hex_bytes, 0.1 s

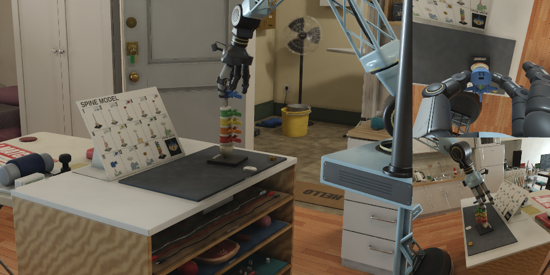R 75 355 2182, -24 96 15, 48 -2 88, 38, tips 0 -32 175, 30 94 176, 0 29 177, -30 95 176. Base. Camera 638, 0 24 97, 100 0 0

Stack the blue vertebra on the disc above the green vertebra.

7FC80080F800800800D88800800800800800800800800800800800800800800800
